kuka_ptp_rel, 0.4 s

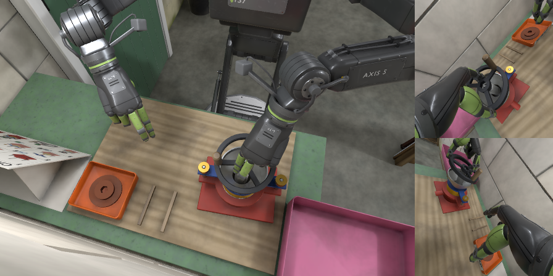R joints 60 48 -37 105 77 -85 -2, 504 -204 253, 1 1 -100, 71 71 1, 96, tips 15 -12 123, 24 106 124, 6 106 125, -10 41 67, -21 40 59. L joints 101 34 -95 98 81 -68 51, 521 78 239, -17 -3 -98, -94 30 16, 82, tips 15 1 125, 24 -98 127, 6 -95 126, -10 -43 56, -22 -41 51. Torso joints 455. Base. Camera 778 65 787, -43 -15 -89, -27 96 -3

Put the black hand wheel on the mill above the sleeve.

L: PTP_REL {A1 -0.47, A2 0.07, A3 -0.32, A4 0.71, A5 -1.07, A6 0.33, A7 0.69}
L: GRIP(67.4)
